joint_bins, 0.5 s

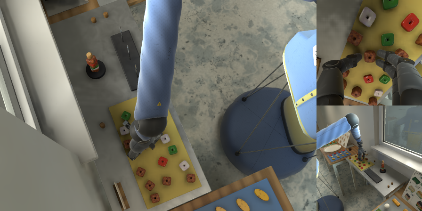R joints 114 4 -128 99 -51 18 -35, 732 94 34, 1 0 -100, -78 -62 0, 39, tips 0 -32 176, 15 30 178, -15 30 178. Torso joints 623. Base. Camera 717 325 1342, -4 -28 -96, -99 15 0

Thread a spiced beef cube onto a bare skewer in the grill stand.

128 128 128 128 128 128 128 52 128 132 128 128 125 128 128 125 128 128 128 128 128
